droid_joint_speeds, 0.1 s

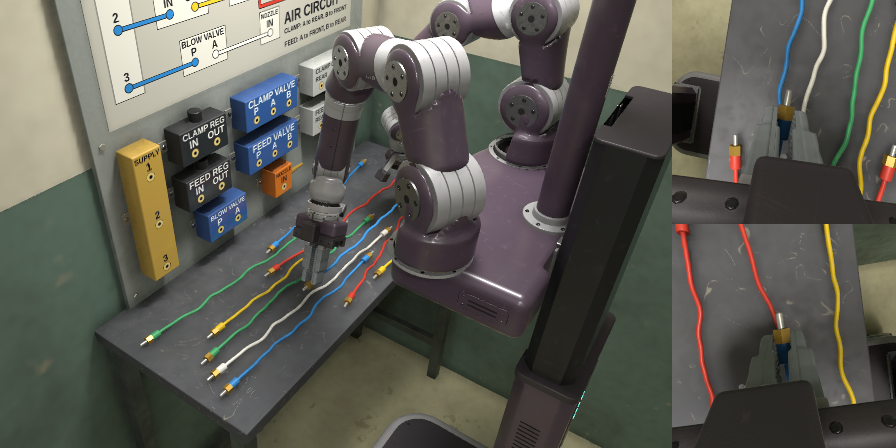R joints 4 7 87 68 -57 31 137, 339 -306 899, -4 -43 -90, -100 -2 6, 13. L joints -27 23 66 76 -32 38 146, 325 134 903, -12 42 -90, 99 2 -12, 13. Torso joints 818. Base. Camera -219 857 1693, 45 -67 -59, -81 -58 3

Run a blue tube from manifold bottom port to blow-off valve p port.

[-0.34, 0.32, -0.17, 0.19, -0.13, -0.02, 0.54, 1.00, 0.18, -0.01, 0.18, 0.12, -0.16, -0.17, -0.01, 1.00, -0.023, 0.000, 0.000, 0.00]
